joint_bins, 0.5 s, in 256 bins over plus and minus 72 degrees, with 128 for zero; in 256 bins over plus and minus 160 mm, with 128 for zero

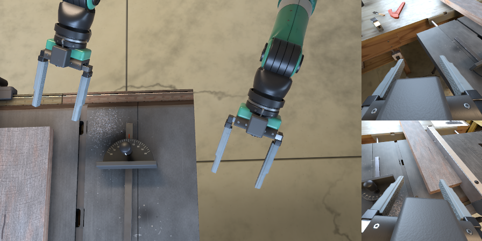R joints 0 13 100 0 -55 0, 535 -200 135, 84 0 -54, 0 -100 0, 80. L joints 0 13 99 0 -55 0, 535 200 134, 84 0 -54, 0 -100 0, 80. Torso joints 557. Base. Camera 682 140 942, -25 -10 -96, -35 94 -1

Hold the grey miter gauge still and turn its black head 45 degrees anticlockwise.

128 128 128 128 128 128 255 128 128 128 128 128 128 255 128 119 163 101
